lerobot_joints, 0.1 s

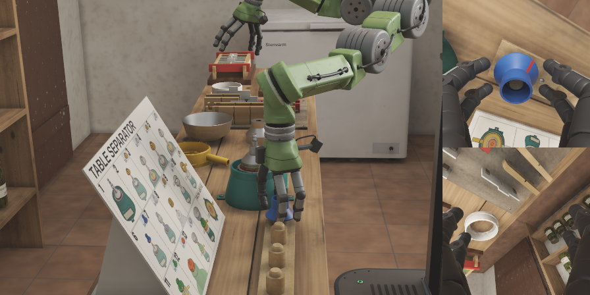R joints 10 -26 90 54 139 120 89, 541 -277 204, 34 -6 -94, 73 65 22, 126, tips 18 -71 146, 18 71 147, -18 71 147, -18 -71 147. L joints 54 22 37 34 142 114 22, 396 628 40, 0 0 -100, -40 92 0, 63, tips 19 39 146, 18 -39 146, -18 -39 146, -18 39 147. Torso joints 739. Base. Camera 382 1898 594, 10 -94 -32, -100 -9 -3
{"right_j1.pos": 10.0, "right_j2.pos": -26.2, "right_j3.pos": 89.9, "right_j4.pos": 53.9, "right_j5.pos": 139.0, "right_j6.pos": 120.2, "right_j7.pos": 89.0, "right_grip.pos": 100, "right_thumb_x.pos": 18.4, "right_thumb_y.pos": -71.4, "right_thumb_z.pos": 146.4, "right_index_x.pos": 18.4, "right_index_y.pos": 71.1, "right_index_z.pos": 147.1, "right_middle_x.pos": -18.4, "right_middle_y.pos": 70.8, "right_middle_z.pos": 146.5, "right_ring_x.pos": -18.4, "right_ring_y.pos": -70.6, "right_ring_z.pos": 147.0, "left_j1.pos": 53.7, "left_j2.pos": 21.9, "left_j3.pos": 37.4, "left_j4.pos": 33.7, "left_j5.pos": 142.4, "left_j6.pos": 113.8, "left_j7.pos": 22.2, "left_grip.pos": 50, "left_thumb_x.pos": 18.7, "left_thumb_y.pos": 39.4, "left_thumb_z.pos": 146.2, "left_index_x.pos": 18.4, "left_index_y.pos": -39.1, "left_index_z.pos": 146.5, "left_middle_x.pos": -18.4, "left_middle_y.pos": -39.0, "left_middle_z.pos": 146.5, "left_ring_x.pos": -18.4, "left_ring_y.pos": 39.1, "left_ring_z.pos": 146.6, "t1.pos": 738.6, "forward.pos": 0.0, "left.pos": 0.0, "turn_left.pos": 0.0}

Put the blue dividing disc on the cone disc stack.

{"right_j1.pos": 10.0, "right_j2.pos": -26.2, "right_j3.pos": 89.9, "right_j4.pos": 53.9, "right_j5.pos": 139.0, "right_j6.pos": 120.2, "right_j7.pos": 88.9, "right_grip.pos": 100, "right_thumb_x.pos": 18.4, "right_thumb_y.pos": -70.6, "right_thumb_z.pos": 147.1, "right_index_x.pos": 18.4, "right_index_y.pos": 71.5, "right_index_z.pos": 146.9, "right_middle_x.pos": -18.4, "right_middle_y.pos": 71.0, "right_middle_z.pos": 147.0, "right_ring_x.pos": -18.4, "right_ring_y.pos": -71.5, "right_ring_z.pos": 146.9, "left_j1.pos": 53.8, "left_j2.pos": 21.8, "left_j3.pos": 36.4, "left_j4.pos": 34.0, "left_j5.pos": 143.2, "left_j6.pos": 112.3, "left_j7.pos": 23.0, "left_grip.pos": 50, "left_thumb_x.pos": 18.7, "left_thumb_y.pos": 39.7, "left_thumb_z.pos": 146.2, "left_index_x.pos": 18.4, "left_index_y.pos": -39.4, "left_index_z.pos": 146.5, "left_middle_x.pos": -18.4, "left_middle_y.pos": -39.4, "left_middle_z.pos": 146.5, "left_ring_x.pos": -18.4, "left_ring_y.pos": 39.5, "left_ring_z.pos": 146.6, "t1.pos": 738.6, "forward.pos": -0.1, "left.pos": 0.1, "turn_left.pos": 0.0}
